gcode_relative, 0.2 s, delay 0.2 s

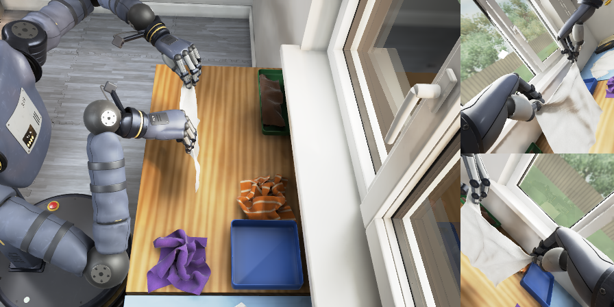R 511 -49 1056, 34 11 -93, 89 29 36, 0, tips 13 47 123, 21 51 126, 2 49 126, -13 47 122, -28 49 110. L 508 146 1052, 44 -43 -79, -56 55 -62, 0, tips 12 -47 121, 22 -51 125, 5 -55 126, -12 -44 120, -28 -49 110. Base. Camera 577 -668 1846, 4 59 -80, 100 0 5

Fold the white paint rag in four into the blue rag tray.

T1 G91 G1 X-9.1 Y-8.0 Z-9.2 A-0.7 B1.7 C-0.8 S0.0
T2 G91 G1 X-10.0 Y-5.8 Z-10.3 A2.0 B1.9 C0.0 S0.0
